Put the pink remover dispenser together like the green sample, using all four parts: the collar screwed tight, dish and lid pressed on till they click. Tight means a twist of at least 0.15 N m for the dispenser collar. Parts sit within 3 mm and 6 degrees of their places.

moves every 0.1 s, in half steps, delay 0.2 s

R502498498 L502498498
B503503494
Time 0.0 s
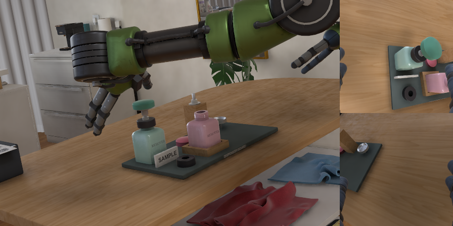C513 R578568620417555514531524592126t500425646i512574647m488574647e651520548 L468559527480568571575464556126t500575645i512426647m488426647e549514456

B511511479
B520520461
B527527449
B530530445
B528527449
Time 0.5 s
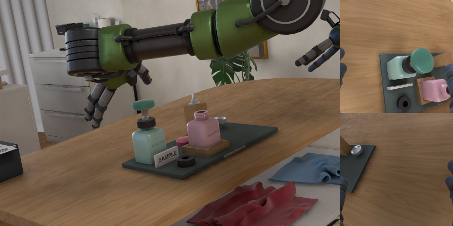C513 R583568623419554521539524589126t500425646i512574647m488574647e649519546 L466558540485567572579465549126t500575645i512426647m488426647e541513461

B521520461
B510510479
hold
hold
hold
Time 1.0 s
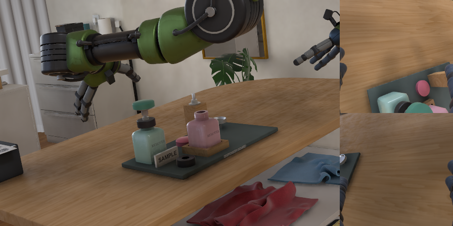C513 R586569629423555531551524583126t500425646i512574647m488574647e643520542 L459559562496568573585464538126t500575645i512426647m488426647e524514475

hold
hold
hold
hold
hold
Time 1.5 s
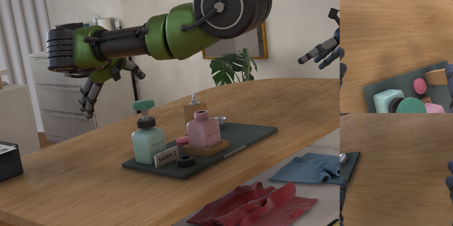C513 R587568629422555531550524583126t500425646i512574647m488574647e643519542 L460559562496568573585464538126t500575645i512426647m488426647e523514475

hold
hold
hold
hold
L500482500499504508500t500498500i500502500m500502500
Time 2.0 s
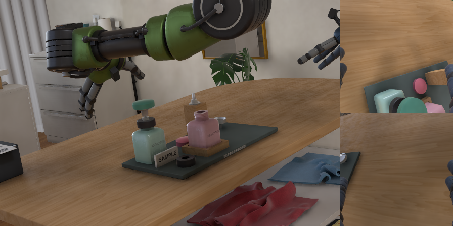C513 R588568628422555532550524583126t500425646i512574647m488574647e643520542 L460558562495568574585464538126t500575645i512426647m488426647e523514475

L504462498497508516500t500490500i500510500m500510500
L516446501496514524500t500488500i500512500m500512500
L530446504496518530500t500489500i500511500m500511500
L553462511496520534500t500489500i500511500m500511500
L573478519496522536500t500489500i500511500m500511500
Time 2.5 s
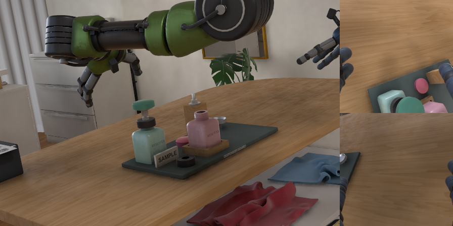C513 R587568629422555531550524583126t500425646i512574647m488574647e643520542 L461553562493568573590473534111t500565646i512437647m488437647e525514475

L587492523496522538500t500489500i500511500m500511500
L593496524496522538500t500489500i500511500m500511500
L593498524496522538500t500489500i500511500m500511500
L595498524496522536500t500489500i500511500m500511500
L593498524496522536500t500489500i500511500m500511500
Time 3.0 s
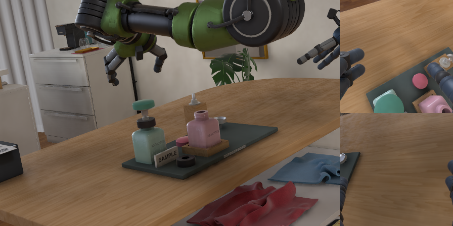C513 R587568629422555531550524583126t500425646i512574647m488574647e643520542 L478549567485568572598502519076t500547646i512454647m488454647e538518472

L593498524496522536500t500489500i500512500m500512500
L593498524496522538500t500488500i500512500m500512500
L589502522496522538500t500488500i500512500m500512500
L573520517494522538500t500487500i500513500m500513500
L552540509494522536500t500495499i500504499m500504499
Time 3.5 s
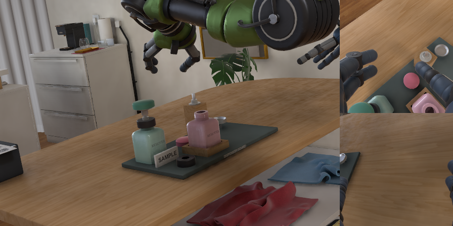C513 R587568629422555531550524583126t500425646i512574647m488574647e643520542 L497549573478566572596528503042t500530646i512471647m488471647e548520467

L528552504496520532500t500485495i500512497m500512497
L512556499496516526500t500496499i500503499m500503499
L504540498t500486495i500511497m500511497
L502520498499506508500t500503502i500500501m500500501
Lt500495499i500505499m500505499
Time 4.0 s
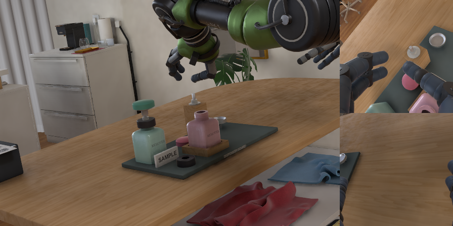C513 R587568629422555531550524583126t500425646i512574647m488574647e643520542 L503558574474563573588547490019t500517644i512481645m488481645e551521465

Lt500507503i500496502m500496502
hold
hold
hold
hold
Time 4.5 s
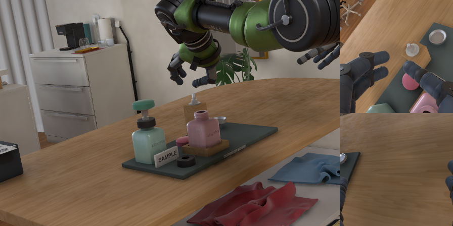C513 R587568629422555531550524583126t500425646i512574647m488574647e643520542 L503559574474563573586549489020t500519645i512482646m488482646e552521464

L498498496
hold
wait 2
L507506522
L511516547
L514528569
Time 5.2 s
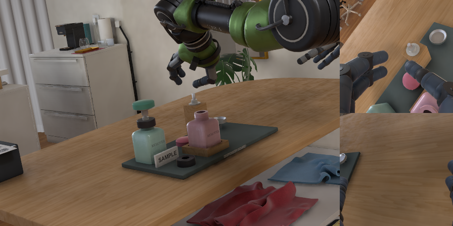C513 R587568629422555531550524583126t500425646i512574647m488574647e643520542 L503559574474563573587549489022t500520645i512481646m488481646e552521464

L515538575
L512546557
L508552531
L503540508
hold
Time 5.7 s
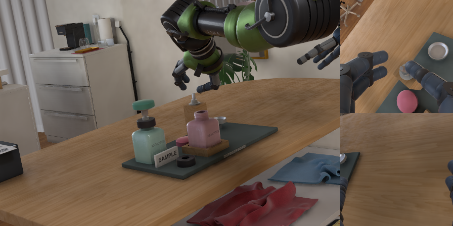C513 R587568629422555531550524583126t500425646i512574647m488574647e643520542 L506567587474563573587549489022t500520645i512481646m488481646e548520472

hold
hold
hold
Lt500496500i500504500m500504500
Li500505500m500505500
Lt500495500
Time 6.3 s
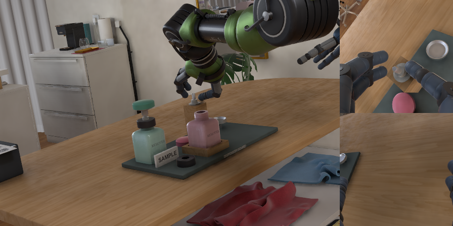C513 R587568629422555531550524583126t500425646i512574647m488574647e643520542 L506571588474563573587549489022t500520645i512481646m488481646e547519474

Lt500495500i500505500m500505500
Lt500495500i500505500m500505500
Lt500495500i500505500m500505500
Lt500495500i500505500m500505500
Lt500495500i500505500m500505500
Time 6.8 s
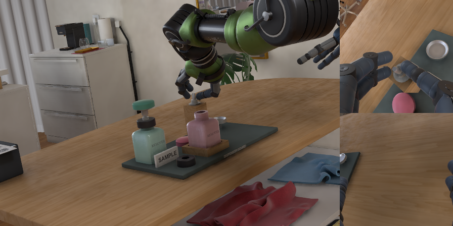C513 R587568629422555531550524583126t500425646i512574647m488574647e643520542 L506571588474563573587549489007t500513645i512488647m488488647e547519474

Lt500499500i500505500m500505500
Lt500499499i500501499m500502499
Lt500496498i500502499m500504498
Lt500492496i500503498m500506497
Lt500491496i500504498m500507497
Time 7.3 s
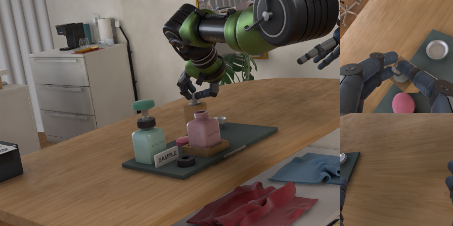C513 R587568629422555531550524583126t500425646i512574647m488574647e643520542 L506571588474563573587549489001t500510646i512494647m488491647e547519474

Li500504498
Lt500494498m500508497
L502492498
L502482498m500509496
L500454498
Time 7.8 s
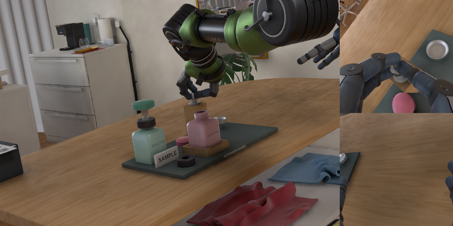C513 R587568629422555531550524583126t500425646i512574647m488574647e643520542 L506571588474563573587549489000t500507644i512497644m488491647e547519474

L500422498
L500394498
L500382494
L505396476498498504500
L511424455498498506500
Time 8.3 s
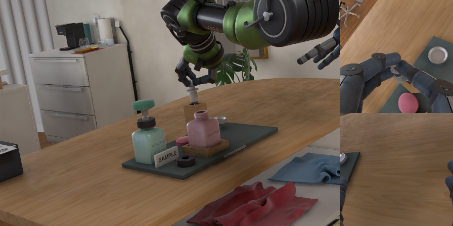C513 R587568629422555531550524583126t500425646i512574647m488574647e643520542 L506558588474563573587549489000t500508645i512497644m488491647e547519474

L520462429495500510500
L525488415497500512500
L523504415497500512500
L521508425497500512500
L513506451
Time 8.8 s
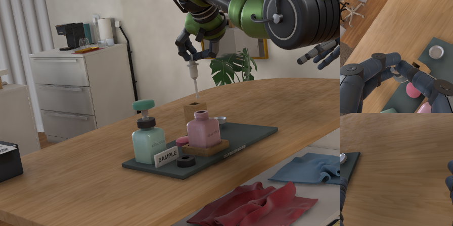C513 R587568629422555531550524583126t500425646i512574647m488574647e643520542 L509546577470563572584553488000t500508645i512497644m488491647e553521463

hold
hold
hold
L500500498
hold
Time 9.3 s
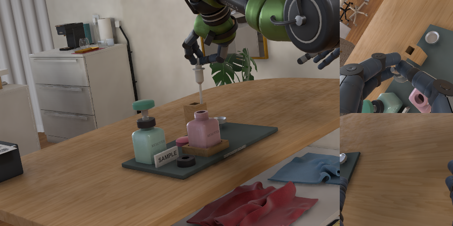C513 R587568629422555531550524583126t500425646i512574647m488574647e643519542 L511547569468562571581557487000t500508645i512497644m488491647e556521458

hold
hold
L500500496
hold
hold
L497500478500500498500
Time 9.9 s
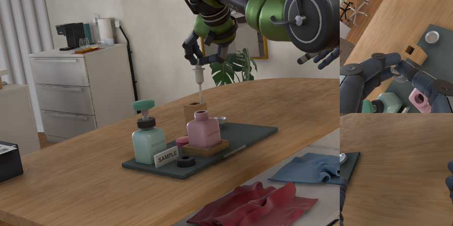C513 R587568629422555531550524583126t500425646i512574647m488574647e643520542 L511547569468563571581557487000t500508645i512497644m488491647e556521458

L495498460502500496500
L491498447502500494500
L491498447502500494500
L491500455502500496500
L494504466502500496500
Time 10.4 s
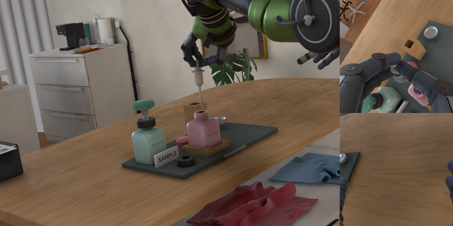C513 R587568629422555531550524583126t500425646i512574647m488574647e643520542 L510547562469563572583554488000t500508645i512497644m488491647e559521454

L495520478
L497540488
L500558494
L500568496
L502568496
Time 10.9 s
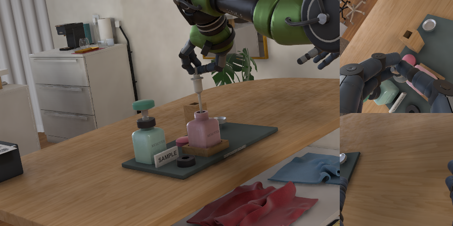C513 R587568629422555531550524583126t500425646i512574647m488574647e643520542 L509553558470563572584553488000t500508645i512497644m488491647e561521451

L500564498
L500554498
L500546498
L500534498
L502526496
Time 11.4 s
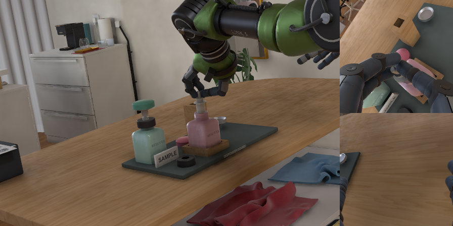C513 R587568629422555531550524583126t500425646i512574647m488574647e643520542 L509566558470562572584553488000t500508645i512497644m488491647e562521450

hold
L502508498
L500502498
hold
Lt500495498m500510495
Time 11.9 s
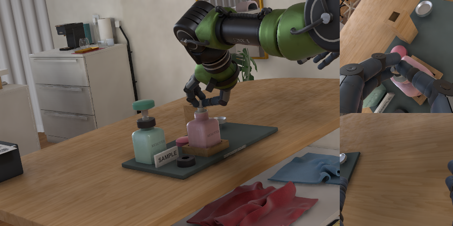C513 R587568629422555531550524583126t500425646i512574647m488574647e643520542 L509569558470563572584553488000t500508645i512497644m488491647e562521450

hold
L500498498500498500500t500497499i500501500m500505498
L502498498500496500500t500499500i500499500m500500501
L502498498500492500500t500501500i500498500m500498500
L502498498500492500500t500503500i500497500m500497500
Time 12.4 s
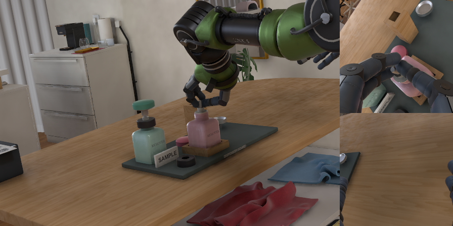C513 R587568629422555531550524583126t500425646i512574647m488574647e643520542 L509569558470563572584553489000t500508645i512497645m488490647e562521450

L502486498500490498500t500504499i500496500m500497499
L500466498498488496500t500509500i500490501m500493500
L500450498497480490500t500516501i500481502m500485500
L502444500497472484500t500521501i500476502m500480500
L502446500495466480500i500481501
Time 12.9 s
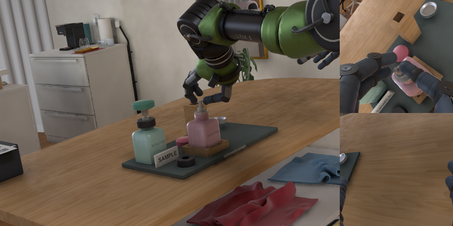C513 R587568629422555531550524583126t500425646i512574647m488574647e643520542 L509566558466564569585552494010t500515645i512490645m488485647e562520449

L502448500495462478500i500488500
L497458492494460476500t500504500
L489476481494460476500m500499500
L484494471494460476500
L478506465494460476500
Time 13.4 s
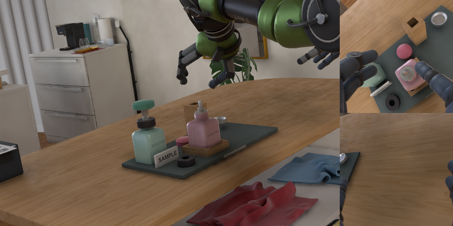C513 R587568629422555531550524583126t500425646i512574647m488574647e643520542 L509556557460572557591539515049t500534646i512468646m488467647e561521450

L476512462494460476500
L474514460494460476500
L476514460493462478500
L475514458493460478500
L474516460493460478500
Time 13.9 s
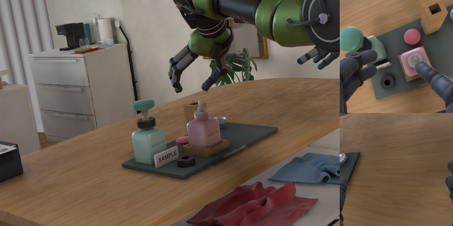C513 R587568629422555531550524583126t500425646i512574647m488574647e643520542 L504558549460582540588522542050t500534646i512467646m488467647e562521450

L474516460494460476500
L474514460496460476500
L474514460496460476500
L478520465493460478500
L484528475493460478500
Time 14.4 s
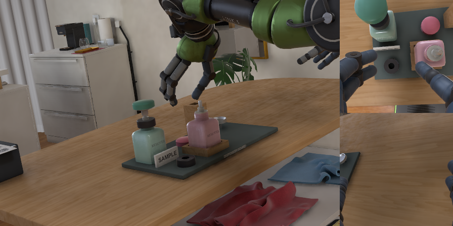C513 R587568629422555531550524583126t500425646i512574647m488574647e643520542 L499562542465589527577511563050t500534646i512467646m488467647e562521451

L491536485493460478500
L497542492494460476500
L498546496494460476500
L498548498494460476500
L498548500493460478500
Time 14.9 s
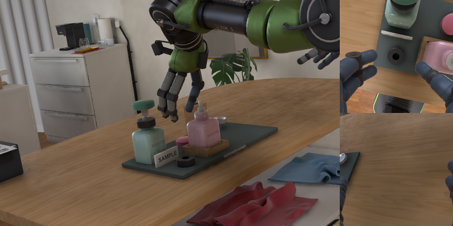C513 R587568629422555531550524583126t500425646i512574647m488574647e643520542 L496570537476596513555503584050t500534646i512467646m488467647e560521454

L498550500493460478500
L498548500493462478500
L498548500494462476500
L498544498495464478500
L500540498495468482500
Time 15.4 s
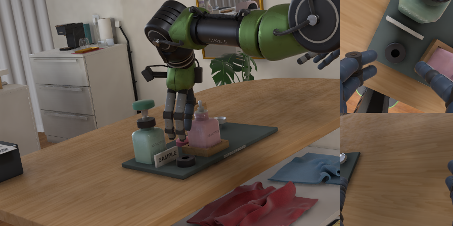C513 R587568629422555531550524583126t500425646i512574647m488574647e643520542 L496580538491600503529500596050t500534646i512467646m488467647e557521457

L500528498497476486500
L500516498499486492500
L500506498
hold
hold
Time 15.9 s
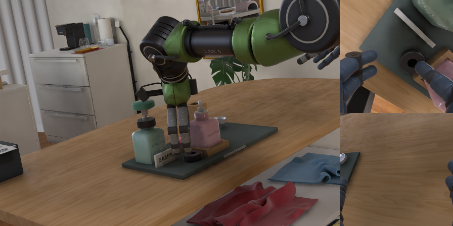C513 R587568629422555531550524583126t500425646i512574647m488574647e643520542 L496586537500600500514500599050t500534646i512467646m488467647e555521459

L502488498500490500500
L500474498500480500500
L500458498500468500500
L502452500500462500500
L506470506500458502500
L509496515500456502500
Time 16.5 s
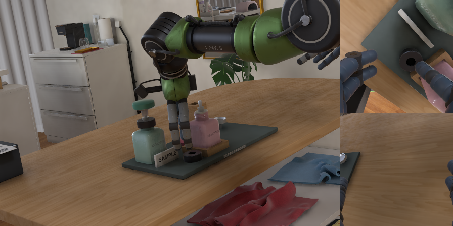C513 R587568629422555531550524583126t500425646i512574647m488574647e643520542 L496582537501600500501500600050t500534646i512467646m488467647e556521458

L513522523500454500500
L514534527500454500500
L514536527502460500500
L513532523502466502500
L509522513502478502500
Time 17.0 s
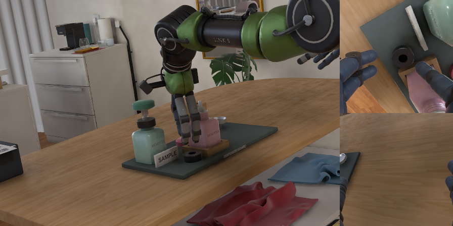C513 R587568629422555531550524583126t500425646i512574647m488574647e643520542 L498582541501600499473501596050t500534646i512467646m488467647e557521457

L506510506
hold
hold
hold
L500514498
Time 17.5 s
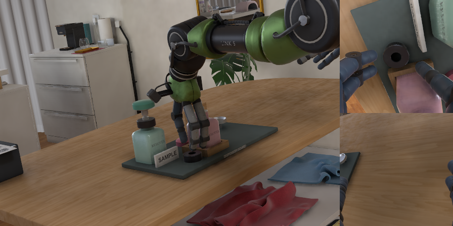C513 R587568629422555531550524583126t500425646i512574647m488574647e643520542 L500587544500600500458500591050t500534646i512467646m488467647e556521457

L500530498
L500540498
L500540498
L500526498
hold
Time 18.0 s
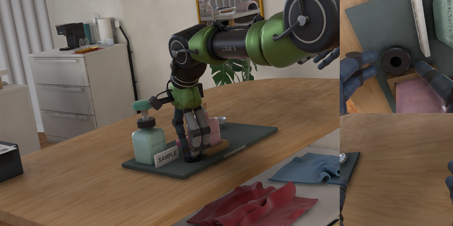C513 R587568629422555531550524583126t500425646i512574647m488574647e643520542 L500592544500600500458500591050t500534646i512467646m488467647e556521458

L500504496
hold
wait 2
Lt500495500i500505500m500505500
hold
Lt500495500m500505500
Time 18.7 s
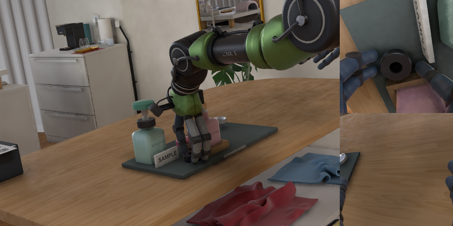C513 R587568629422555531550524583126t500425646i512574647m488574647e643520542 L499594544500600500458500591050t500534646i512467646m488467647e556521458

Lt500494500i500505500m500505500
Lt500494500i500505500m500505500
Lt500494500m500505500
Lt500499500i500501500m500506500
Lt500495498i500503499m500504499
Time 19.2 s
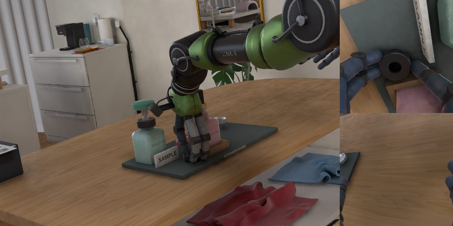C513 R587568629422555531550524583126t500425646i512574647m488574647e643520542 L499594544500600500458500591034t500526646i512474647m488474647e556521458

Lt500490496i500507498m500507497
Lt500485495i500510497m500510497
Lt500487496
L500494498m500511497
L502482498
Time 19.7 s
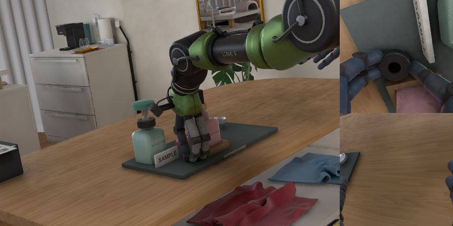C513 R587568629422555531550524583126t500425646i512574647m488574647e643520542 L499594544500600500458500591032t500524645i512475646m488474647e556521458

L502462498
L502436498498504498500
L500408500498508498500
L498388500498512498500
L500376498498516500500
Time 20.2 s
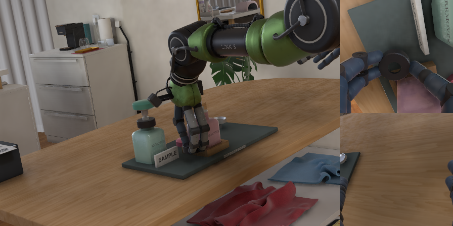C513 R587568629422555531550524583126t500425646i512574647m488574647e643520542 L500585544500600500460500592032t500524645i512475646m488475646e556521458

L512384507498518500500
L535408522496518500500
L556444538496518498500
L565476546498516498500
L556496540498510498500
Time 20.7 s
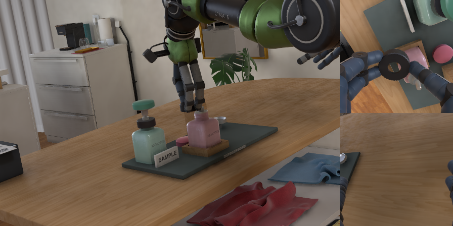C513 R587568629422555531550524583126t500425646i512574647m488574647e643520542 L502565546500600498470502595032t500524645i512475646m488475646e555521459

L535500524
hold
hold
hold
hold
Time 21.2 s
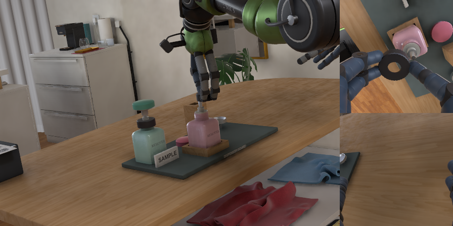C513 R587568629422555531550524583126t500425646i512574647m488574647e643520542 L511564553501600497475503597032t500524645i512475646m488475646e554521461

L491502511
L484502527
L480502533
L482504531
L489518517
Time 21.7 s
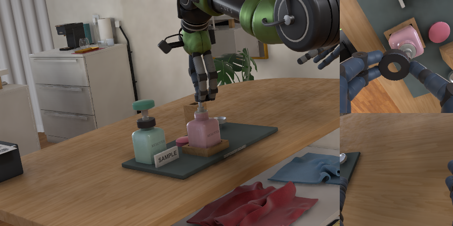C513 R588568628422555531550524583126t500425646i512574647m488574647e643520542 L509564555501600497475503597032t500524645i512475646m488475646e553521463

L496530508
L500536500
L500534498
L500526496
L500520498
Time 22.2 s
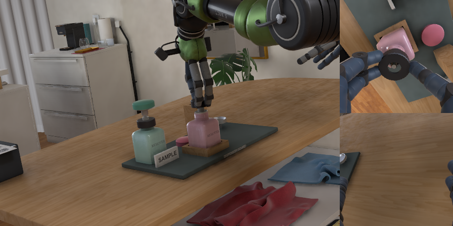C513 R587568629422555531550524583126t500425646i512574647m488574647e643520542 L507570559501600497475503597032t500524645i512475646m488475646e551521467

L500514498
L500510498
L500506498
hold
hold
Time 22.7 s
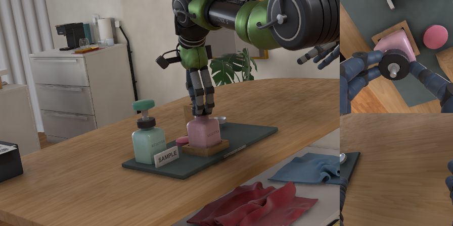C513 R587568629422555531550524583126t500425646i512574647m488574647e643520542 L507573559501600497475503597032t500524645i512475646m488475646e551521466

hold
L502500498500522500500
L502500498500546500500t500490497
L502502496500578502500
L504502496500604500500t500490498m500510498
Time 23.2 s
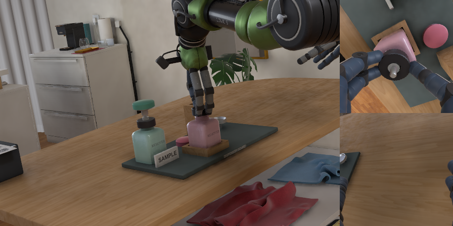C513 R587568629422555531550524583126t500425646i512574647m488574647e643520542 L507573559501600497481503598032t500524645i512475646m488475646e551521467

L504502496500620500500m500509498
L504502496500628498500
L504502496500630498500i500508498
L504502496500632498500
L504502494500632498500
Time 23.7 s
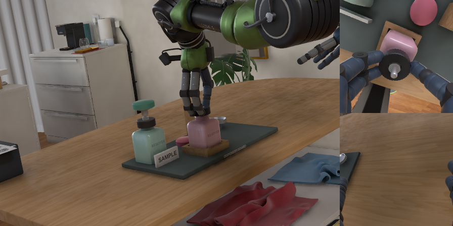C513 R587568629422555531550524583126t500425646i512574647m488574647e643520542 L508573558497600497553504584032t500524645i512475646m488475646e547520471

L502502494500624498500
L502500496500590498500
L502500496498550498500
hold
hold
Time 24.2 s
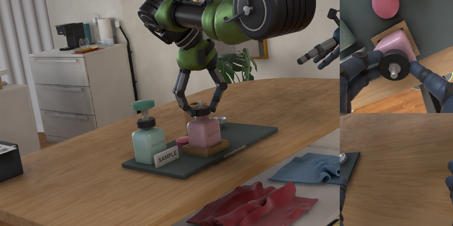C513 R587568629422555531550524583126t500425646i512574647m488574647e643520542 L508573558497600501599503516032t500524645i512475646m488475647e540517482

hold
hold
L500502496500496500500t500495499i500505499m500505499
L500502498500490500500t500501500i500501500m500501500
L500500498500474500500t500502500i500499500m500499500
L500500498500452500500t500503500i500497500m500497500
